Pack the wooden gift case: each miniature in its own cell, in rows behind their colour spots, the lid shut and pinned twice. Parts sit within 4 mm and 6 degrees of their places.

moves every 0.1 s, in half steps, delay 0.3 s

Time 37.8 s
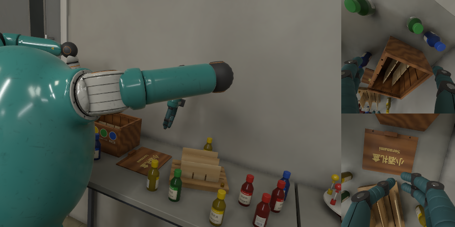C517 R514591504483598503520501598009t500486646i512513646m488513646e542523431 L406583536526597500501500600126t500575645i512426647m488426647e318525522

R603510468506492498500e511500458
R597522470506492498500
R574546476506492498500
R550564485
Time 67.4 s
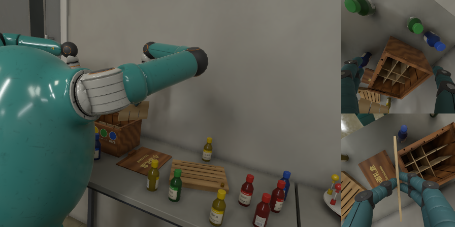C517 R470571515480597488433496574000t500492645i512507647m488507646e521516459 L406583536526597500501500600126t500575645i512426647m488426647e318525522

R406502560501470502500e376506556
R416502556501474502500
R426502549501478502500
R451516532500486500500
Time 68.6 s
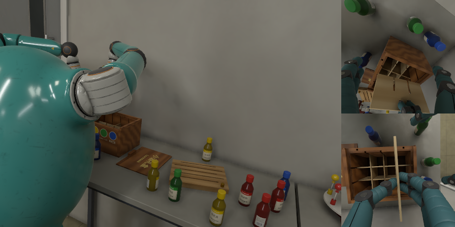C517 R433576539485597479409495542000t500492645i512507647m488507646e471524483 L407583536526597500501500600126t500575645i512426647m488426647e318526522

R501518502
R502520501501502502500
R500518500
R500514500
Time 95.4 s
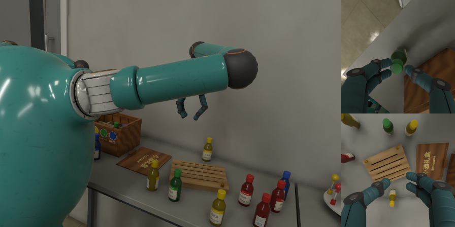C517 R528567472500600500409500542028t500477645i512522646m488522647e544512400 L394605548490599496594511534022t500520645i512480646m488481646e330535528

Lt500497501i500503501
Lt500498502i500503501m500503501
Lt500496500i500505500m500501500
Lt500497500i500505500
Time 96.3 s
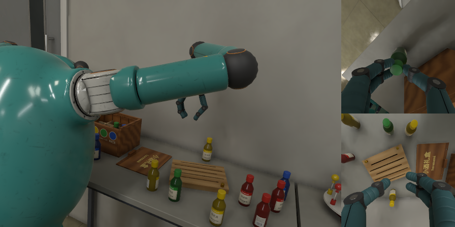C517 R528567472500600500409500542028t500477645i512522646m488522647e544512400 L394606548490599496594510534013t500515646i512485647m488484647e330535528

L500460500i500508497e499474498
L500432500m500511496
L500408500t500487494i500509497
L500396500t500485493i500510496m500513495
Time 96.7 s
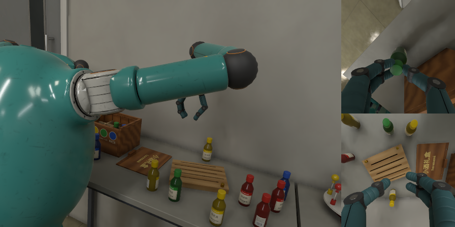C517 R528567473500600500409500542028t500477645i512522646m488522647e544512400 L394602548490599496594510534011t500514645i512486646m488485647e329533528

L504394501501502502500t500484493i500511496
L518396499501506502500m500514495
L537406498500510500500
L565428495500516500500
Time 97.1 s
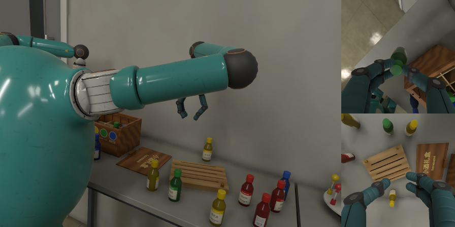C517 R528567472500600500409500542028t500477645i512522646m488522647e544512400 L394584548491600496594510534011t500514645i512486646m488485647e329526527

L587454493500522500500
L604478493499526498500e596488520
L606492492499526498500
L608498492500526500500
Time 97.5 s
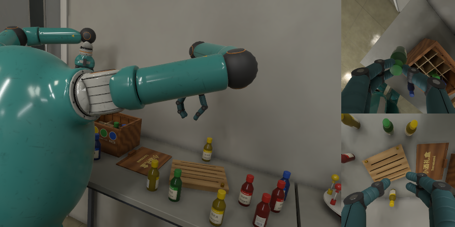C517 R528567472500600500409500542028t500477645i512522646m488522647e544512400 L404566548490599498596510525011t500514645i512486646m488485647e337519529

L608498492502526499500
L608500492501528498500
L605502490499528498500
L595504493499524498500
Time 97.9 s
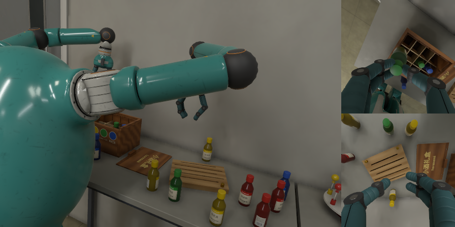C517 R528567472500600500409500542028t500477645i512522646m488522647e544512400 L430564546490599499599510503011t500514645i512486646m488485647e364518532

L583506494501520498500
L553514496501512498500
L524522498501506498500
L506516500
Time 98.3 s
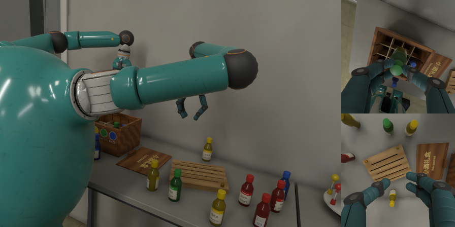C517 R529567472500600500409500542028t500477645i512522646m488522647e544512400 L449564545490600500599509487011t500514645i512486646m488485647e380519530

hold
hold
hold
L498514494499500502500
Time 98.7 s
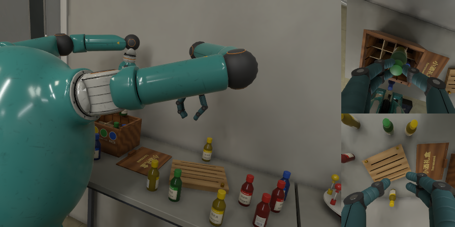C517 R528567473500600500409500542028t500477645i512522646m488522647e544512400 L454568545491600501598509482011t500514645i512486646m488485647e387520528

L499530490497500505500
L500546492497500505500
L501554498
L500560500
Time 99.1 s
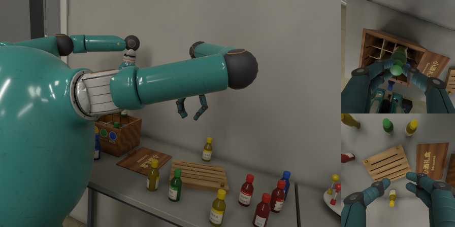C517 R528567472500600500409500542028t500477645i512522646m488522647e544512400 L454571543490599500598510482011t500514645i512486646m488485647e388522528

L500564500
L498574501
L500582500
L500574500
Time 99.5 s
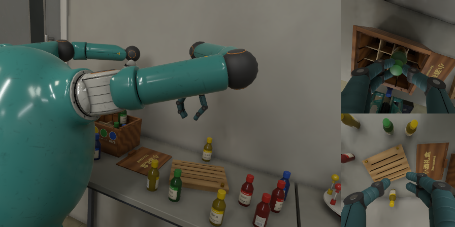C517 R528567472500600500409500542028t500477645i512522646m488522647e544512400 L454584543489599500598511482011t500514645i512486646m488485647e388529529

L500560500
L500542500
L500528500
L500514500
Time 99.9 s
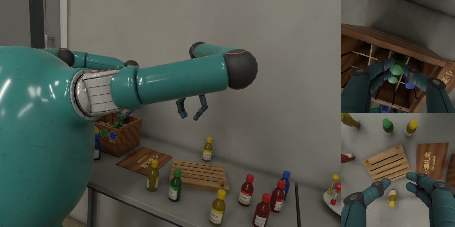C517 R528567473500600500409500542028t500477645i512522646m488522647e544512400 L454598543489599500598511482011t500514645i512486646m488485647e387535529

L500506500
hold
hold
Lt500492497i500506498m500507497
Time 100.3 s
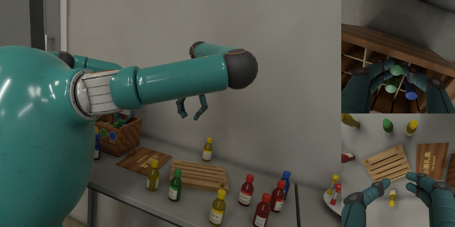C517 R528567472500600500409500542028t500477645i512522646m488522647e544512400 L454604543489599500598511482010t500514645i512486646m488485647e388539529

Lt500501500i500501500m500501500
Lt500502500i500498500m500498500
Lt500503500i500497500m500497500
Li500497500m500497500
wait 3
L499490498
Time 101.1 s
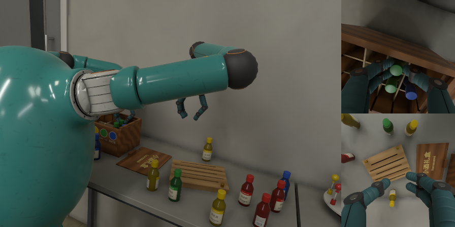C517 R528567472500600500409500542028t500477645i512522646m488522647e544512400 L454604543489599500598511482017t500517645i512484646m488482647e388539529

L498472494
L489458476498508494500t500505500i500495500m500496500
L475454447494518487500
L464460421491524482500t500505500i500496500
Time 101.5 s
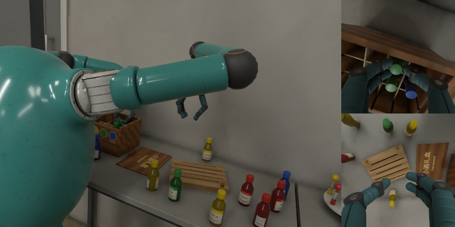C517 R528567473500600500409500542028t500477645i512522646m488522647e544512400 L454601543489599500598511482018t500517645i512483647m488481647e387538529

L459472409490526480500
L458482404490530478500
L457486402490530478500
L458488404490530478500
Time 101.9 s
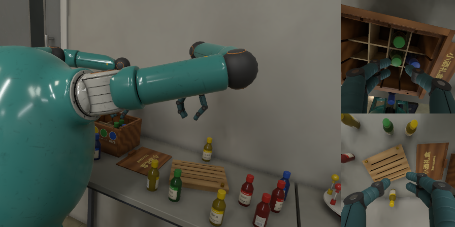C517 R528567472500600500409500542028t500477645i512522646m488522647e544512400 L448593528501600496594498466027t500522645i512478647m488478647e373535533

L458488404488530478500e438508500
L462500413489528480500e448514499
L470518427491524484500e460524498
L481534451493516489500
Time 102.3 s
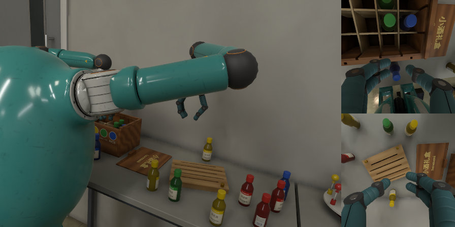C517 R528567472499600500409500542028t500477645i512522646m488522647e544512400 L440591509514598489584483449028t500523645i512478647m488478647e362537534

L492536477497508495500
L496530493
L499514498
hold
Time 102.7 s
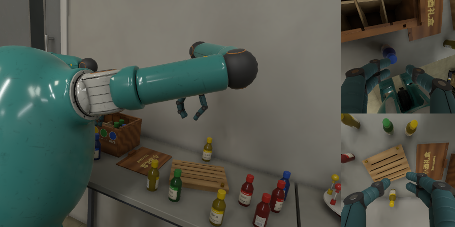C517 R528567472500600500409500542028t500477645i512522646m488522647e544512400 L435596496522596481573471438028t500523645i512478647m488478647e353542534

hold
L501500502
L503508503
L505522505
L505530505501500498500
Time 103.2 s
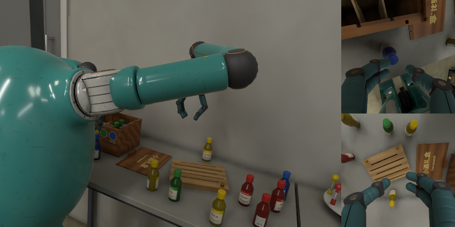C517 R528567472500600500409500542028t500477645i512522646m488522647e544512400 L435598495522596481573471438028t500523645i512478647m488478647e353543534

L503530503
L500528500t500498500i500501500m500503499
L500526500t500493498i500505499m500507498
L500520500t500495500i500505500m500506500
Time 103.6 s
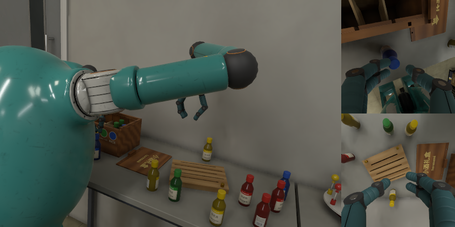C517 R528567472500600500409500542028t500477645i512522646m488522647e544512400 L436603496523596481573471438028t500523645i512478647m488478647e353547533

Lt500496500i500505500
Lt500497501i500504501m500504501
Lt500496500i500504500m500499500
Lt500501500i500505500
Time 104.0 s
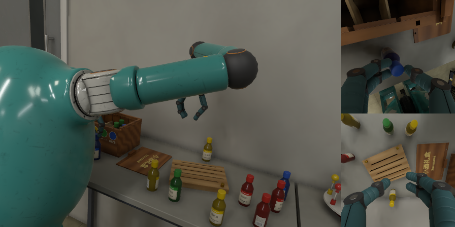C517 R528567472500600500409500542028t500477645i512522646m488522647e544512400 L436607496523596481573471438019t500518645i512482646m488483646e352549533

Lt500498499i500503499m500504499
Lt500492497i500506498m500509498
Lt500489496i500506497m500510497
L500490500t500491497i500505498m500506498
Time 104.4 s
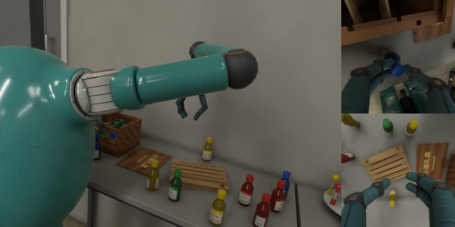C517 R528567472500600500409500542028t500477645i512522646m488522647e544512400 L436607496523596481573471438017t500518646i512485647m488482647e352549533

L500474500t500490496i500506497m500507497
L500448500t500490496i500507498m500509497
L500420500i500507497
L501402502t500489496i500508497m500511496
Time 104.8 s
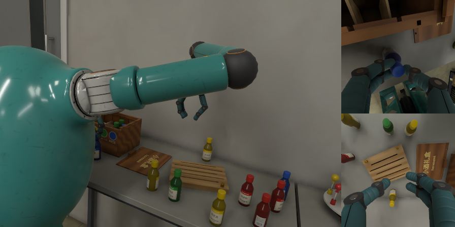C517 R528567472500600500409500542028t500477645i512522646m488522647e544512400 L435607496523596481573471438013t500516645i512486646m488485647e353549533

L503396503501502502500t500488495i500510496m500512495
L511400511501510502500t500486494i500511496m500513495e521436501
L526406528503522503500
L543422546505536505500
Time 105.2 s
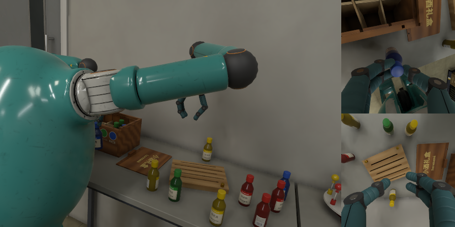C517 R528567472500600500409500542028t500477645i512522646m488522647e544512400 L436589497523596482573471438012t500515645i512486646m488485647e354537534

L559442559507548504500
L563464564509550504500
L558480561509546504500
L543496546507536504500
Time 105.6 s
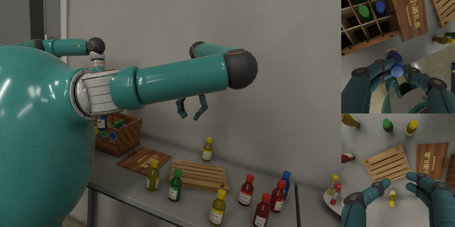C517 R528567472500600500409500542028t500477645i512522646m488522647e544512400 L442570504516597481560475424011t500514644i512487646m488485647e365528534

L526514526504522501500
L511520511
L501512504502502499500
hold
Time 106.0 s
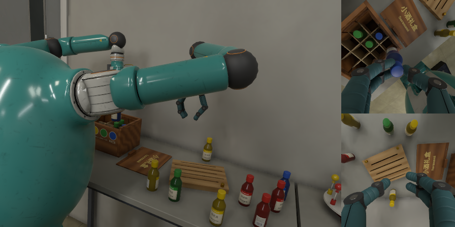C517 R529567472500600500409500542028t500477645i512522646m488522647e544512400 L452566514507598481537480409011t500514644i512487646m488485647e376526532

L500498500
hold
L502508499502500499500
L505522497508500500500
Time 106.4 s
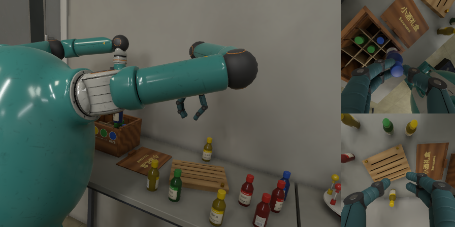C517 R528567473500600500409500542028t500477645i512522646m488522647e544512400 L454569516506598482533481407011t500514644i512487646m488485647e377528532

L505538497511500501500
L503548497
L502558499
L500562500
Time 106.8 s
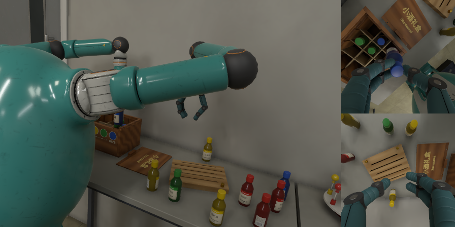C517 R528567472500600500409500542028t500477645i512522646m488522647e544512400 L454572516506599486533485407011t500514644i512487646m488485647e378528532

L500570500t500487495m500514494
L500580500
L500578500
L499566498
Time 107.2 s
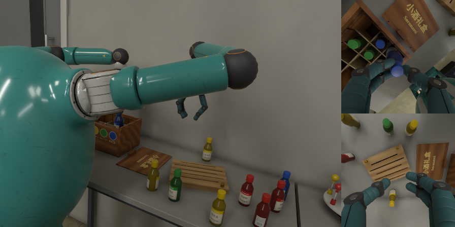C517 R528567473500600500409500542028t500477645i512522646m488522647e544512400 L455585516506599488533486407011t500514644i512487646m488485647e378534532

L500550500
L500538500500498500500
L500522500
hold
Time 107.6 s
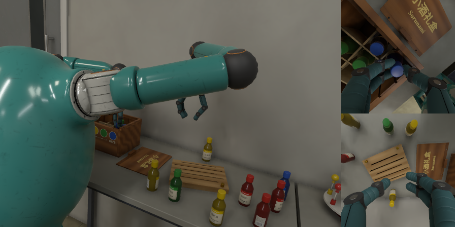C517 R528567473500600500409500542028t500477645i512522646m488522647e544512400 L454601515506599487533486406011t500514645i512487646m488485646e377543532

hold
hold
L501502498t500494497i500505498m500507497
Lt500501500i500501500m500501500
Lt500502500i500499500m500499500
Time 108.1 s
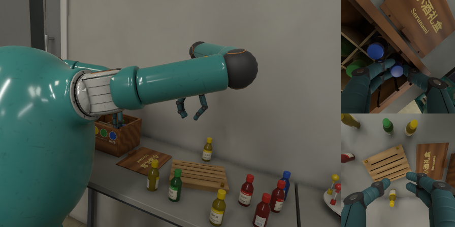C517 R528567473500600500409500542028t500477645i512522646m488522647e544512400 L454605516506599487533486407011t500514645i512487646m488485646e377546532

Lt500503501i500498500m500498500
Lt500503500
hold
hold
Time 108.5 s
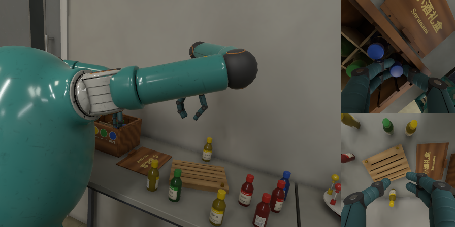C517 R528567473500600500409500542028t500477645i512522646m488522647e544512400 L454605516506599487533486407014t500514644i512484647m488483647e377546532

Lt500504501
L501490498t500505501
L501470496t500505501
L508444485502506499500t500511502i500494499m500496499
L522426467502512499500t500511502i500495500m500496500
L539432444504520501500t500508502
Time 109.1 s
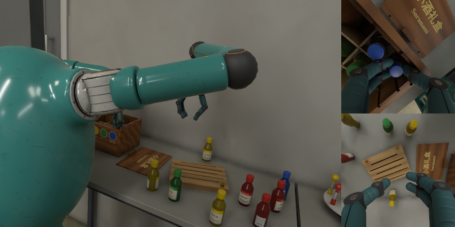C517 R528567473500600500409500542028t500477645i512522646m488522647e544512400 L454604516506599487533486407016t500516644i512483647m488481647e377545532

L552456422506528500500t500503500
L559480410506532500500t500498500
L564492406506532500500
L564496406506534500500t500498500
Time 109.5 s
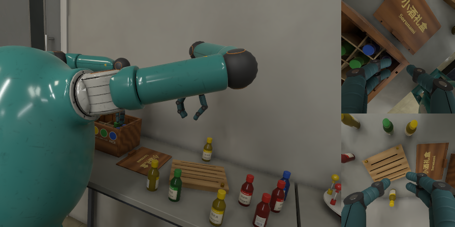C517 R528567472500600500409500542028t500477645i512522646m488522647e544512400 L459591509505599489526488404030t500526646i512479646m488478647e383538531

L561498405508534500500
L561500405508534500500
L563500404506534498500
L563500404506532498500
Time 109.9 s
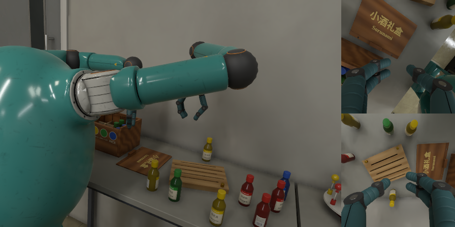C517 R528567472500600500409500542028t500477645i512522646m488522647e544512400 L474588487502600493498493400028t500524646i512479647m488478647e407535519

L562500407506532498500
L558508414506530498500
L550524424506526498500
L534536448504518499500
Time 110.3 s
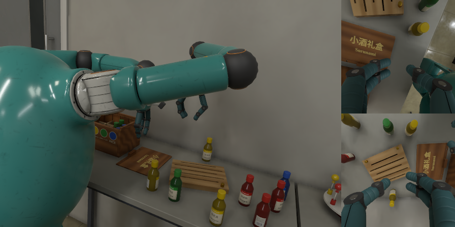C517 R528567472500600500409500542028t500477645i512522646m488522647e544512400 L486588470501600498477498403028t500524646i512479647m488478647e421533507

L516542475502510499500
L505532495
hold
hold
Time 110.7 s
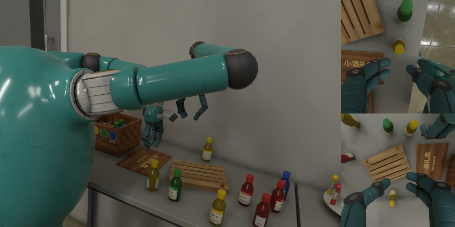C517 R529567472500600500409500542028t500477645i512522646m488522647e544512400 L497594453500600502458502409028t500524646i512479647m488478647e433535489

hold
L513504494
L523510492499500498500
L518518491
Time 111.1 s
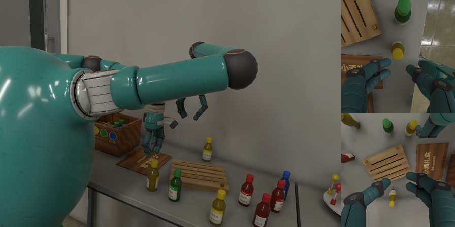C517 R528567473500600500409500542028t500477645i512522646m488522647e544512400 L497597453500600502457502410028t500524646i512479647m488478647e433536489

L511522495
L503526497
L502526499t500497500i500502500m500503500
L500524500t500495499i500503499m500503499
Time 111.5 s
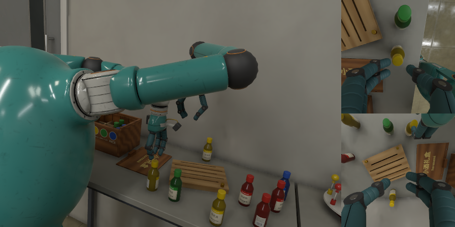C517 R529567472500600500409500542028t500477645i512522646m488522647e544512400 L501599452501600502457502410028t500524646i512479647m488478647e434537485

L500520500t500497500i500502500m500503500
L500512500t500495498i500504499m500504499
Lt500501500i500499500m500499500
Lt500501500i500500501m500500501
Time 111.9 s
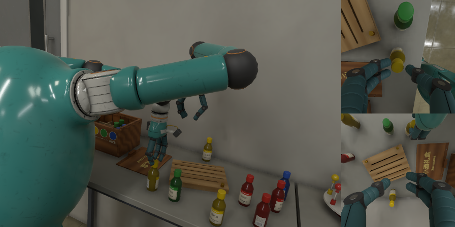C517 R528567472500600500409500542028t500477645i512522646m488522647e544512400 L501604452501600502457502410025t500522645i512480646m488479647e435540485

Lt500498501i500503501m500503501
Lm500504500
Li500506500m500506500
Lt500495500i500506499m500506499
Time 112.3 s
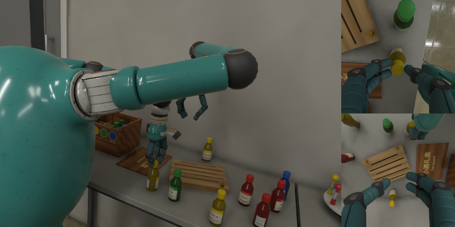C517 R528567472500600500409500542028t500477645i512522646m488522647e544512400 L501606452501600502457502410022t500520645i512481647m488481647e434540485

Lt500499500i500506500m500505500
Li500502499m500501499
Lt500493497i500505498m500505498
Lt500486494i500509496m500509496
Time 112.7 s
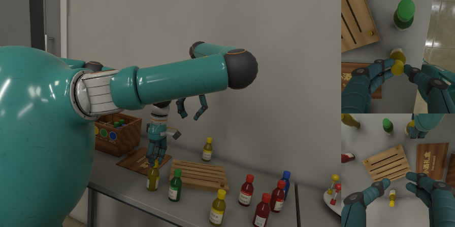C517 R528567472500600500409500542028t500477645i512522646m488522647e544512400 L501606452501600502457502410014t500517646i512486647m488486647e434540485

L500498500t500483492i500512495m500512495
L498480501t500484493
L493458506i500513495
L481436528m500512495
L465424549
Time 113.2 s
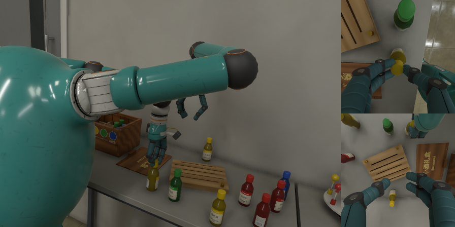C517 R528567472500600500409500542028t500477645i512522646m488522647e544512400 L501604452501600502457502410011t500515645i512487647m488487646e434540485

L452428569
L442440578
L439448583
L439450583502500499500
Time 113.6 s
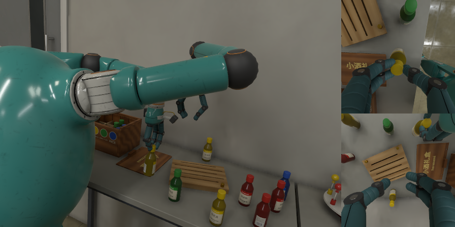C517 R528567472500600500409500542028t500477645i512522646m488522647e544512400 L496592459502600502457503410011t500515645i512487647m488487646e431534492

L439452583
L439450583
L440450584
L440450584
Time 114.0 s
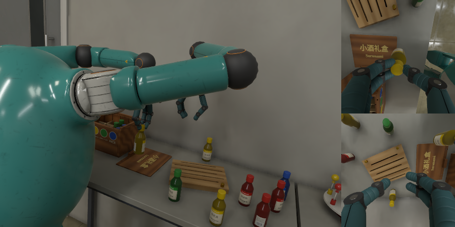C517 R528567472499600500409500542028t500477645i512522646m488522647e544512400 L483580476503600502457503410011t500515645i512487647m488487646e418528509

L439452583
L439452583
L439452583502500501500
L439452583e423462521
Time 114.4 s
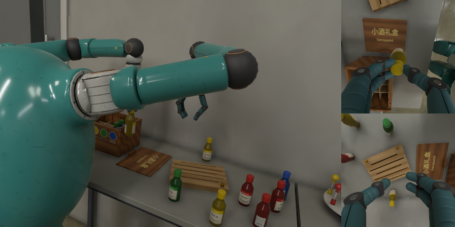C517 R528567472499600500409500542028t500477645i512522646m488522647e544512400 L468569496502600502458503409011t500515645i512487647m488487646e399522523

L439452583e424458516
L440448584e429470513
L440454584500500500500e432472508
L441458582e432464502
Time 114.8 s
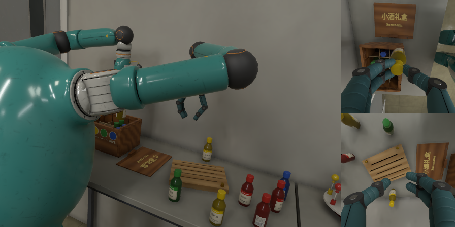C517 R528567472500600500409500542028t500477645i512522646m488522647e544512400 L456560512502600503458503409011t500515645i512487647m488487646e386518527

L444484575502500499500e441484503
L451518565e451512509
L469554546
L484582525
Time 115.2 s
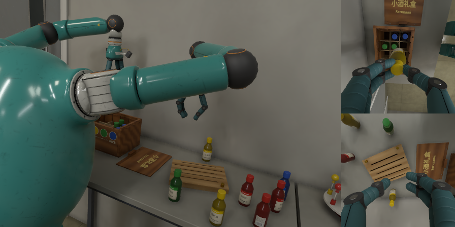C517 R528567472500600500409500542028t500477645i512522646m488522647e544512400 L441551531502600503458503409011t500515645i512487647m488487646e368511530

L494576510
L501550502
L501522498
hold
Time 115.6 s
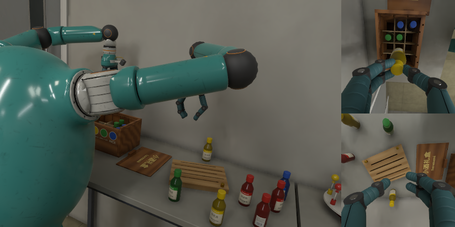C517 R528567473500600500409500542028t500477645i512522646m488522647e544512400 L437563538502600503458503410011t500515645i512487647m488487646e363516532

hold
L500500500
L500502500
L499514496
L498530494501500498500
